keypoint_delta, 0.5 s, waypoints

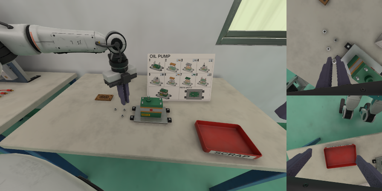R 370 156 112, -1 100 0, -92 -1 40, 128. L -90 316 355, 0 100 0, 73 0 68, 12. Base. Head 24 38. Camera 429, 0 62 78, 100 0 0

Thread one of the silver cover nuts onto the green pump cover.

R500500500500501500500501500 L577449496480501498523501502 E500500
